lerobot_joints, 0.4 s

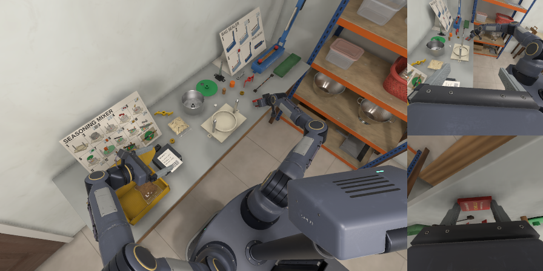R joints 86 75 65 55 -75 34 -9, 448 -747 16, 51 -25 -82, 44 90 0, 68. L joints -6 25 -6 95 50 75 74, 453 39 396, -10 -90 -42, -99 4 14, 110. Torso joints 571. Base. Camera 129 186 1151, 31 -38 -87, -73 -69 4
{"right_j1.pos": 85.7, "right_j2.pos": 74.7, "right_j3.pos": 65.4, "right_j4.pos": 55.1, "right_j5.pos": -74.5, "right_j6.pos": 33.7, "right_j7.pos": -9.5, "right_grip.pos": 62, "left_j1.pos": -5.9, "left_j2.pos": 24.9, "left_j3.pos": -5.8, "left_j4.pos": 95.1, "left_j5.pos": 49.8, "left_j6.pos": 75.0, "left_j7.pos": 74.2, "left_grip.pos": 100, "t1.pos": 571.4, "forward.pos": 0.0, "left.pos": 0.0, "turn_left.pos": 0.0}

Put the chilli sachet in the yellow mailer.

{"right_j1.pos": 85.6, "right_j2.pos": 74.8, "right_j3.pos": 65.5, "right_j4.pos": 54.8, "right_j5.pos": -74.4, "right_j6.pos": 34.0, "right_j7.pos": -9.7, "right_grip.pos": 55, "left_j1.pos": -6.0, "left_j2.pos": 24.9, "left_j3.pos": -5.8, "left_j4.pos": 95.0, "left_j5.pos": 49.8, "left_j6.pos": 75.0, "left_j7.pos": 74.2, "left_grip.pos": 100, "t1.pos": 571.4, "forward.pos": 0.0, "left.pos": 0.0, "turn_left.pos": 0.0}
